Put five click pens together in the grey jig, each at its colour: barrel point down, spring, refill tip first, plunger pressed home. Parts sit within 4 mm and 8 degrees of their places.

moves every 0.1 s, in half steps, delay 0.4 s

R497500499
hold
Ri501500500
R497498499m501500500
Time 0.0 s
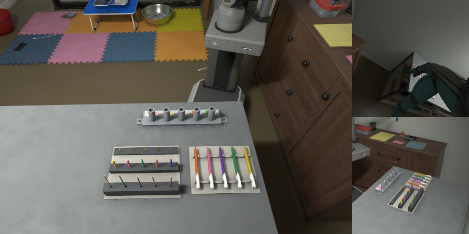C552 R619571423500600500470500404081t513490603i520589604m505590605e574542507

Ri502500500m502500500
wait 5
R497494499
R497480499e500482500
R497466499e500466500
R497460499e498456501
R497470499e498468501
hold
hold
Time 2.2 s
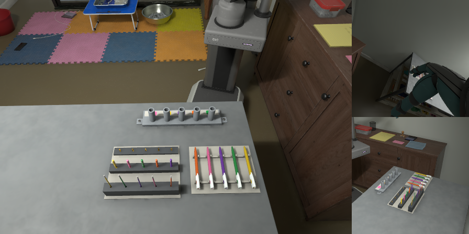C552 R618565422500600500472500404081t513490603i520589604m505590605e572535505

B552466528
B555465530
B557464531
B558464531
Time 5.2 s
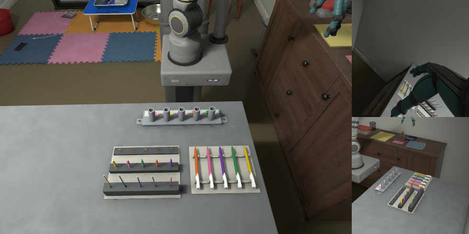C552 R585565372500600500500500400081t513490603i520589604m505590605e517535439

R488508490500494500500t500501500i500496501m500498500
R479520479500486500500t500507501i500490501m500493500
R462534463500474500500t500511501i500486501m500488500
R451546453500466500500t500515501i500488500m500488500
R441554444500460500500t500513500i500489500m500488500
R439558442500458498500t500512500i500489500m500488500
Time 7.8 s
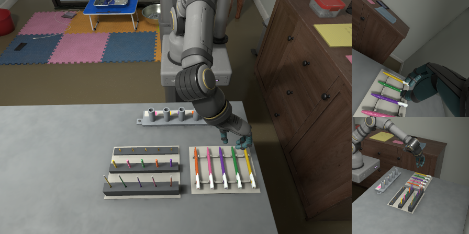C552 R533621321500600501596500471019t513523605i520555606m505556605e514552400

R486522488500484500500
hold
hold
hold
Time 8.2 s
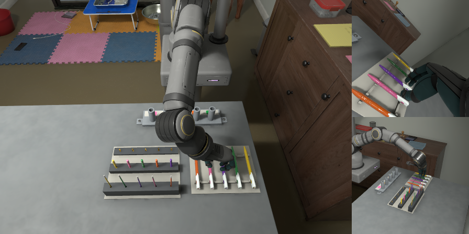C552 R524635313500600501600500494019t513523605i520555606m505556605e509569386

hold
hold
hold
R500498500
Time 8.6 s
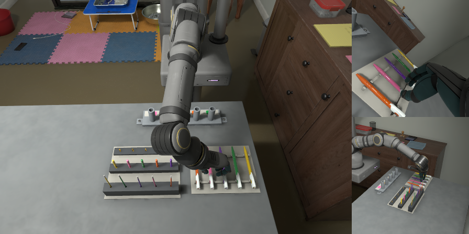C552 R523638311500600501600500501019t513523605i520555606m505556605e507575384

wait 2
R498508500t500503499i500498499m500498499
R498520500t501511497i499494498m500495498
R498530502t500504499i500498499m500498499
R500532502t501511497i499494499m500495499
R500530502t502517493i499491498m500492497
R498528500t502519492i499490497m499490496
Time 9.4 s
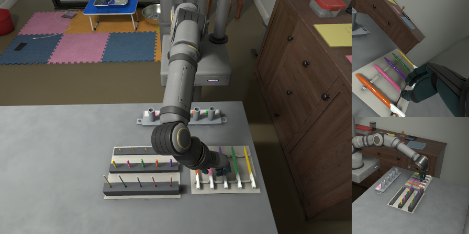C552 R523638311500600501600500501017t513525604i520554605m505555605e507575384

R498520500t499490503i501505502m500504502
R500520500500500500500t498487504i501506502
Rt499486504i501507502m501507503
Rt499491502
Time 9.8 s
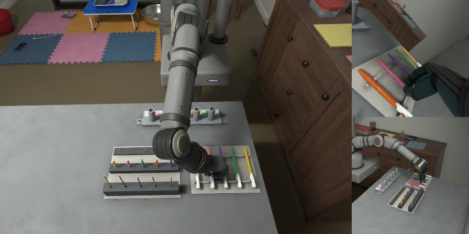C552 R523644311500600500600500501000t514535601i519548604m505549603e507577383

Rt499495501m500502501
hold
hold
R498496500m500501500
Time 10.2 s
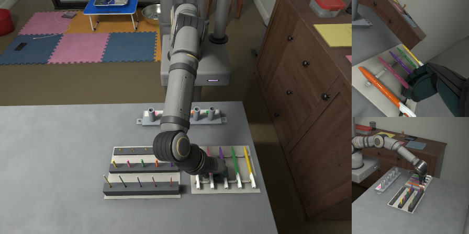C552 R523646311500600500600500501015t513526604i520552605m505553605e507578383

R498490500t500498500
R498488500i501500500
Rt500502500i500499500m500499500
Rt500503500
Ri499499500
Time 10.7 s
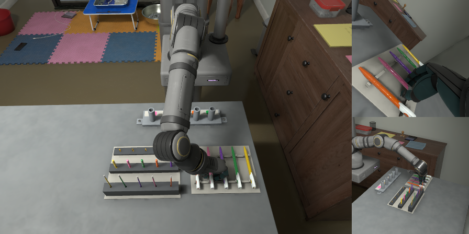C552 R523645312500600500600500501019t512523605i520555606m505554606e507578383

Rt500506500i500493500m500494500
Rt500507500
Ri500493499m500494499
Rt500505499i500492499m500494499
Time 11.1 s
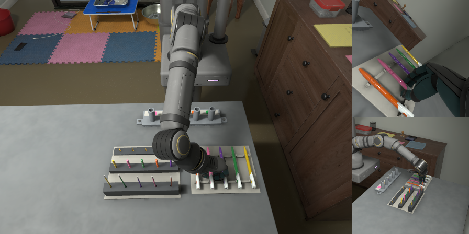C552 R523644312500600500600500501017t512524605i520554606m505554606e507577383

Rt501505498i499496499m500498499
Rt501508498m500498499
Ri498497498
Rt501507498
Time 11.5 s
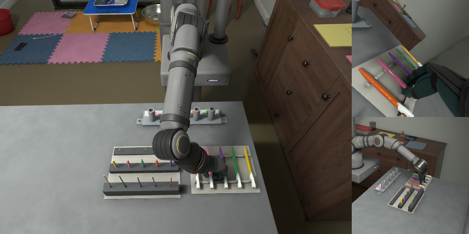C552 R523644312500600500600500501008t512528606i521549606m505549606e507577383

hold
hold
hold
R500478500496502503500
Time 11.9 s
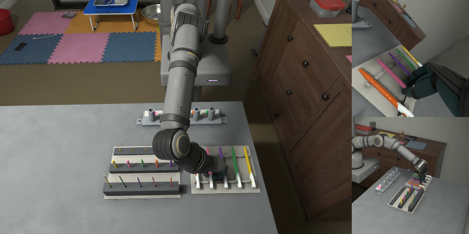C552 R523644312500600500600500501007t512529605i520548606m506548605e507577383

R498460502493506507500e519458517
R494446511488512514500
R487446520485518518500
R478448532481522521500
R473454538479526525500
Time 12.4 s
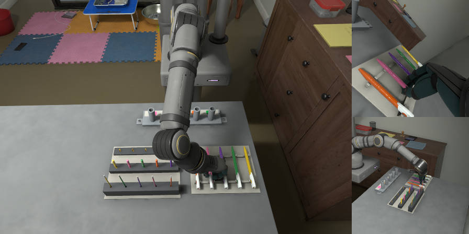C552 R523643311499600500600501500006t513529605i520548606m506548605e507576383

R472458541478526526500
R472460543478526528500
R470462541478526528500
R470462541478528528500
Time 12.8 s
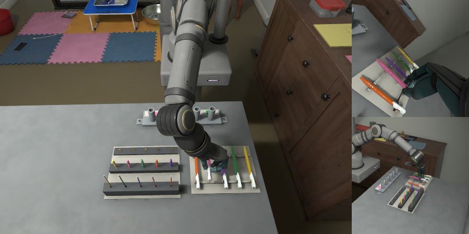C552 R521634314489599491599510490006t512529605i520548606m506548605e512562391

R470462541478528528500
R472462541478528528500
R471462539478526528500
R471462539478526528500
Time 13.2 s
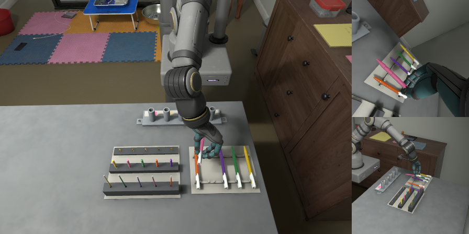C552 R515627321470593481593524471006t512529605i520548606m506548605e516547407

R469462539478528528500
R469464539478528528500
R471468537479526525500
R471472535479526525500
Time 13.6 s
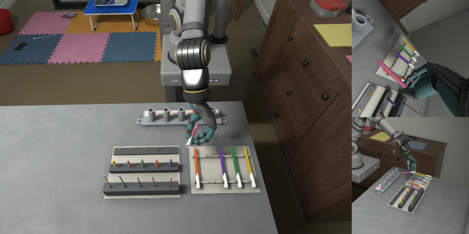C552 R509619328451583475581533452006t512529605i520548606m506548605e516539422

R470474533478528526500
R470476531476528528500
R470480531476528528500
R470484531476528530500
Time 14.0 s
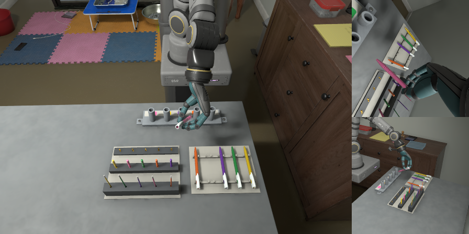C552 R503613336434570474566538435006t512529605i520548606m506548605e511535434

R468490531476528528500
R470492531476528528500
R470494533476528528500
R470496533476526528500
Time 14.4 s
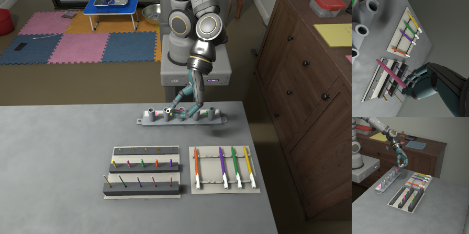C552 R498608342420555478548537420006t512529605i520548606m506548605e504535439

R470498533476526528500
R469498533478528528500
R470498533478528528500t500506498i500498500
R470498533478528528500
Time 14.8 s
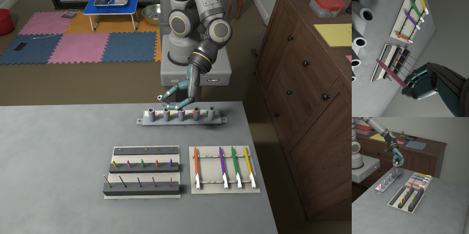C552 R492606349408537486527530409006t512529605i520548606m506548605e505535439

R468502531478528526500
R468506531478526526500
R472510526481522523500e569522463
R479512521485518518500
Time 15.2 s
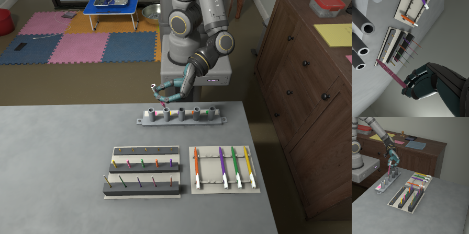C552 R486605355402519498506519402006t512529605i520548606m506548605e511535436

R488508512492512511500
R493504505
hold
hold
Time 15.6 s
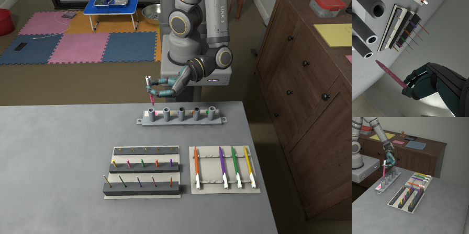C552 R481605361401504512488505401006t512529605i520548606m506549605e522538430

R498500498500500500500
hold
hold
R500500500
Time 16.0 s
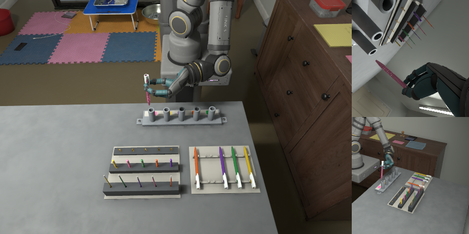C552 R479606363401500517483500401006t512529605i520548606m506549605e528540427

hold
R500504498498500498500
R499512496491500495500
R499520496489500494500
R499524496
R500530498
R498538500
R498548500
R498552498
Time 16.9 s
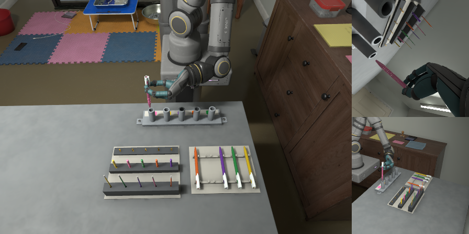C552 R479608363401502517483497402006t512529605i520548606m506549605e529541426

R500550498
R500540500
R498528500
R498516498
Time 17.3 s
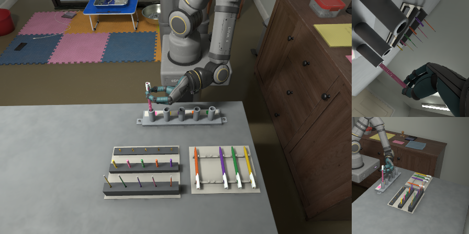C552 R479615363402503517483495402006t512529605i520548606m506549605e535545421

R498508498
hold
hold
hold
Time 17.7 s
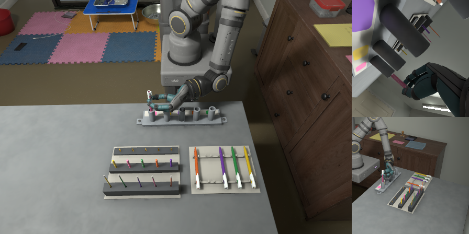C552 R480623363402503517483496402006t512529605i520548606m506549605e541550417

Rt501503499i500498499m500498499
Rt500501500i500499500m500499500
Rt500499500i500501500m500501500
Rt500499500i500502500m500502500
Rt500498500i500503500m500503500
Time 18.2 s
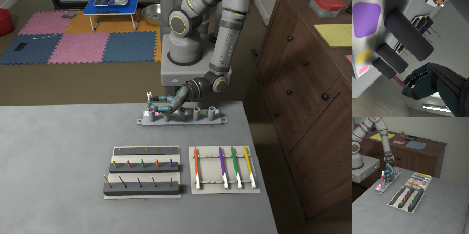C552 R480624363402503517483496402006t512529605i520548606m506549605e541551416

Rt500497500i500504500m500503500
Rt500495500i499508500m500506500
Ri499506500
Rm500503500
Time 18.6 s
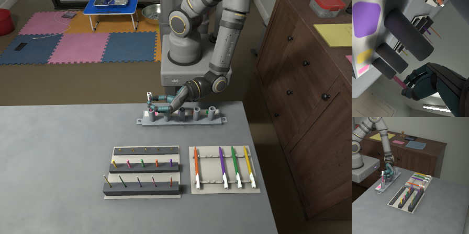C552 R480624363402503517483496402009t512528605i521549606m506550605e541551416

Rt501499500i500500499
hold
hold
hold
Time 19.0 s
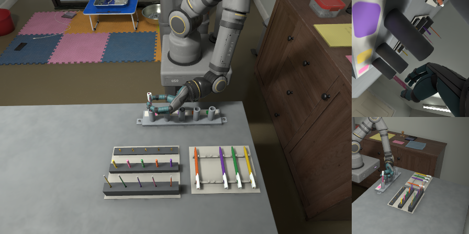C552 R480624363402503517483496402020t512523605i520556606m506556605e541551416

R500500500
R508496499
R521488495
R533476493502498498500
R539464492507492493500
R535456493512484486500
R523454493517478481500
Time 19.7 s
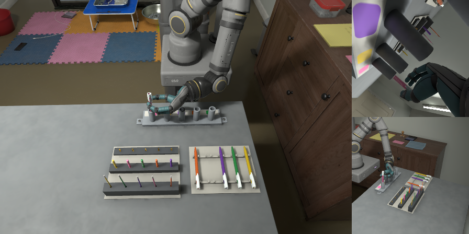C552 R480624363402503517483496402020t513523605i520555605m506556605e541551416

R515454494521474477500
R511454494523474476500
R513456492522474474500
R515462490522474474500
